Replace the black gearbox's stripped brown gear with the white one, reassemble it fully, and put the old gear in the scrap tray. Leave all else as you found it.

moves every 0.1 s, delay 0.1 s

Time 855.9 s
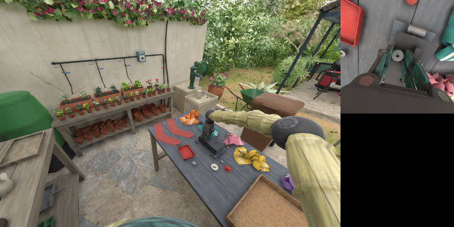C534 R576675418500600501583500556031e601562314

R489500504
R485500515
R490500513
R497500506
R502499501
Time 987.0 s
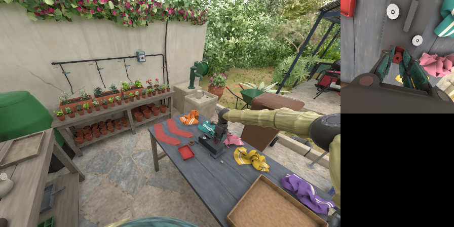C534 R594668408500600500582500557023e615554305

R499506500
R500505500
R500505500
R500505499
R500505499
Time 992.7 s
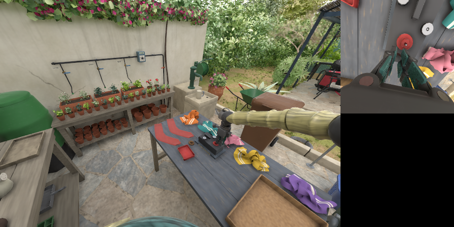C534 R595666404500600499582500557014e618550302

R497504516
R499503507
hold
hold
R500500500
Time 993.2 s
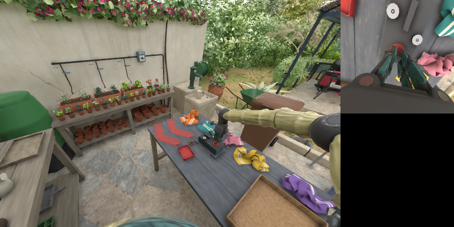C534 R594667408500600500582500557014e615553305

R500501501
R500502501
R500502501
R500502500
R500503500
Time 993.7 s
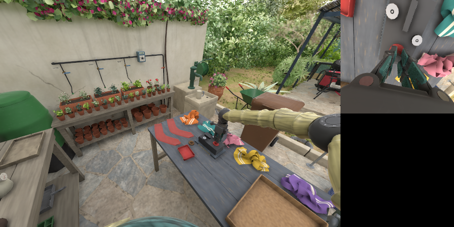C534 R594668409500600500582500557014e615554305

R500504500
R500505500
R500504500
R500504500
R500504500
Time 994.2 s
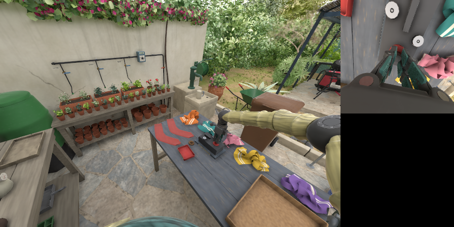C534 R594670409500600500582500557014e615556305

hold
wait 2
R500501500
R500504500
R500506500
R500508500
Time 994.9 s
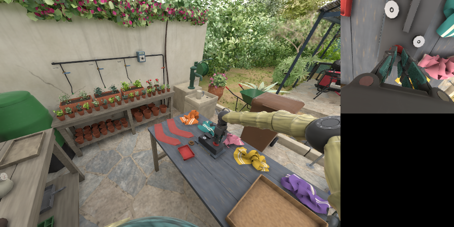C534 R594671409500600500582500557014e615557306

R500511500
R501513500
R501515500
R501518500
R501518500
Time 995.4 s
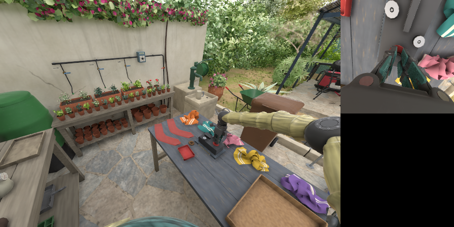C533 R594671410500600500582500557014e616558307

hold
hold
R501509500
R501501500
R501499500
R501498500
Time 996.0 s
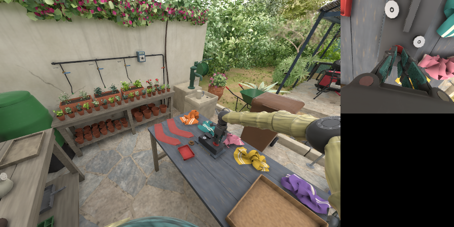C534 R593671408500600500582500557014e615556305

hold
hold
R500500500500500500500
hold
hold
hold
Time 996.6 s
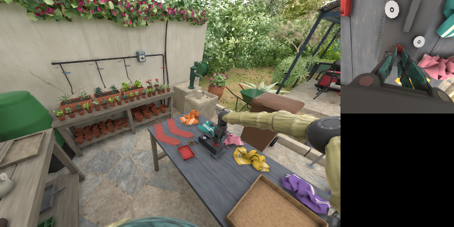C534 R594671409500600500582500557014e615557305

R500500500500500500519
hold
hold
hold
R500497500
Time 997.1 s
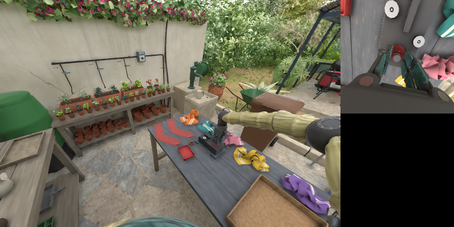C534 R594671409500600500582500557033e615557305

R500490500
R498484501
R492481503
R482483508500500500495
R467493514
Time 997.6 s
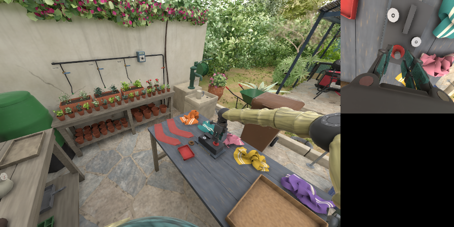C534 R588663411500600500582500557028e614553306

R454503519
R447510522e461514524
R445512524e457517524
R446513523e457521523
R452515520e461522519
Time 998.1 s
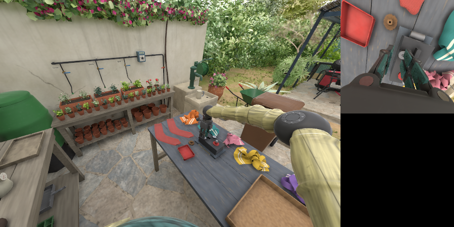C534 R563668422500600499582500557028e594561317

R462520516
R473527511
R482534507
R489535505
R494528502e495527503
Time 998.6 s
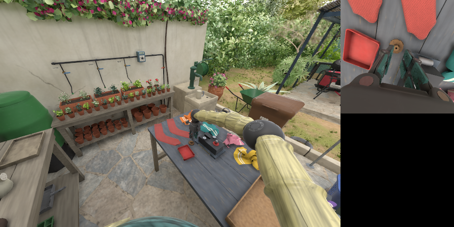C534 R549683428500600499582500557028e580576323

R497516501
R501506500
hold
R500500499
hold
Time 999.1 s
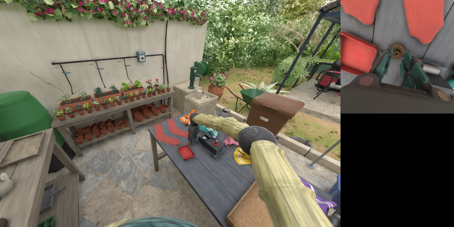C534 R549687428500600500582500557028e580581323

R500503499500500500505
R499508498
R499513498
R499515499
R500512499
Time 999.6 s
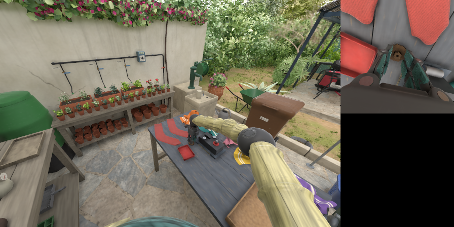C534 R548692427500600500582500557033e579584323

R500506499
R500502500
R500501500500500500476
hold
hold
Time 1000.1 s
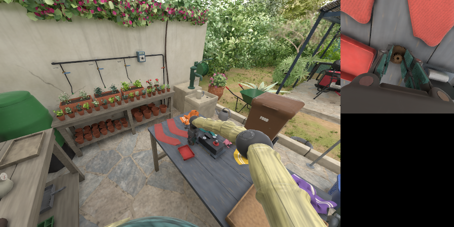C534 R548694427500600500582500557015e579585323

hold
hold
hold
R500493500
R499485498
R496475491500502500500
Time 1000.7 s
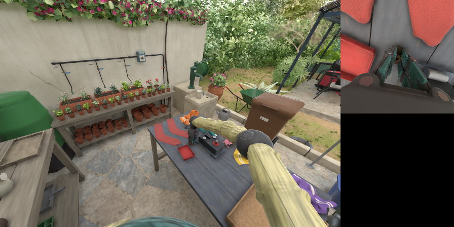C534 R548692427500600500582500557015e580583323

R490470482500504500500
R482474469500506500500
R475483458499508500500
R473490455499509501500
R476494459499508501500
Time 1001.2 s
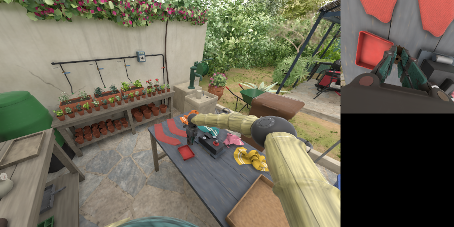C534 R540681412501600501588499548015e588561319

R483497471499506501500
R489498482499504500500
R495500492
hold
R500500499
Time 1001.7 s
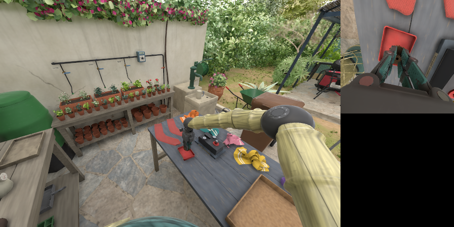C534 R533680401501600500591499541015e588555318

hold
R500501500
R498508499
R497516499
R498524499e503524503
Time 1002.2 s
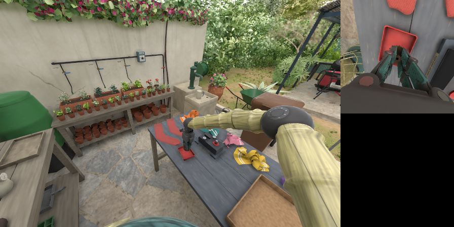C534 R533682401500600500591500541014e588558319

R499528499e506529502
R499524499e502522502
R499516499
R499507499
R500501500
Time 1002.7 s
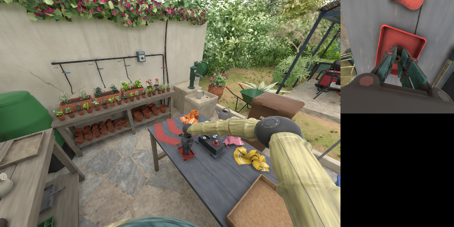C534 R532693400500600500591500541015e589567320

hold
hold
R500500500500500500519
hold
hold
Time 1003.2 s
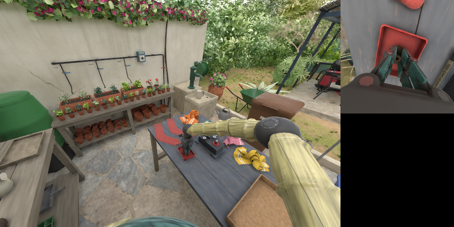C534 R532693401500600500591500541021e589568320

hold
R500499500
R500494500
R500487500
R500476500
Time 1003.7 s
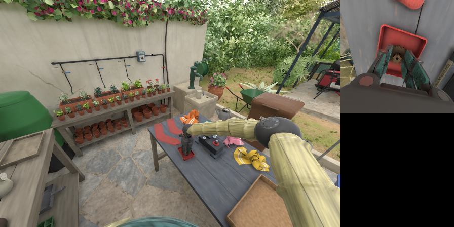C534 R532692401500600500591500541034e589566319

R499467499500500500540
R498459498500500500540
R496455494500500500540
R490455487500500500540e503464491
R485457480499500500536e501462490
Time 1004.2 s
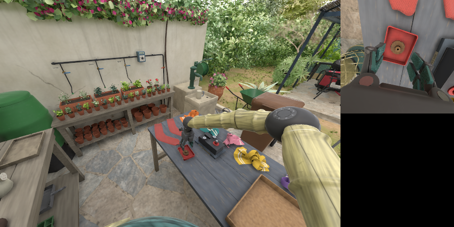C534 R531671399501600501591499541079e592550315

R481465476e499467491
R480473476e498473492
R484484481e498482494
R491490488
R496496495
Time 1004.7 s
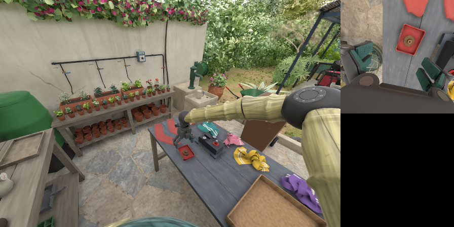C534 R522656388501600500591499541112e591536312

R499499499
hold
hold
hold
hold
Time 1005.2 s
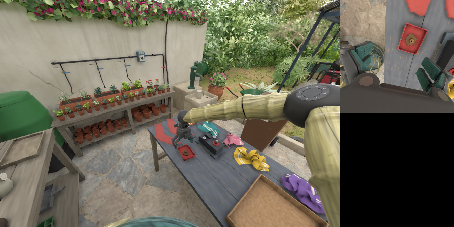C534 R522656387500600500591500541112e591536312

hold
hold
hold
hold
hold
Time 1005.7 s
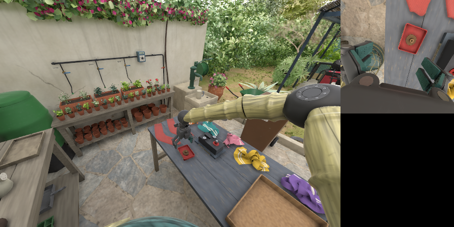C534 R522656387500600500591500541112e591536312

done
